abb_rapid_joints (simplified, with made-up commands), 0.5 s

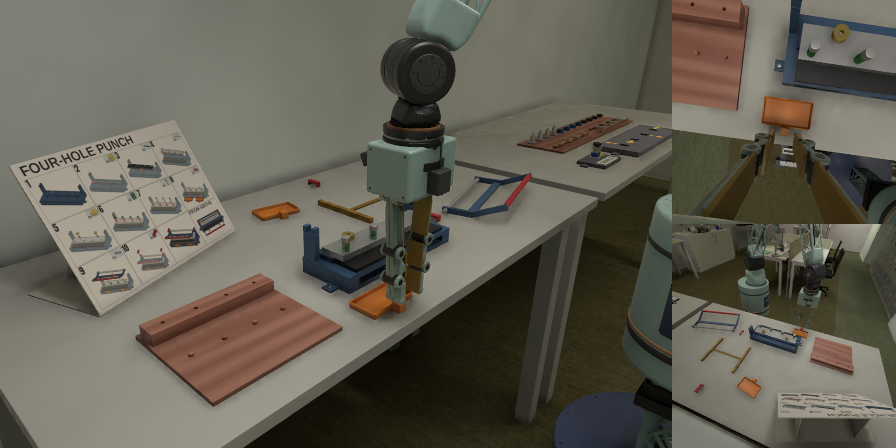R joints 33 34 119 0 27 57, 584 -354 58, 0 0 -100, -100 0 0, 36. Torso joints 37. Base. Camera 1211 102 486, -66 -65 -39, -70 71 0
MoveAbsJ [32.6,34.4,118.6,0.0,27.0,57.1], v10, fine, tool0;
g_MoveTo 35.9;
Set_torso [36.7];
Set_base [0.0,0.0,0.0];

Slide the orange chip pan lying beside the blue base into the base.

MoveAbsJ [32.6,35.8,119.0,0.4,25.2,56.8], v40, fine, tool0;
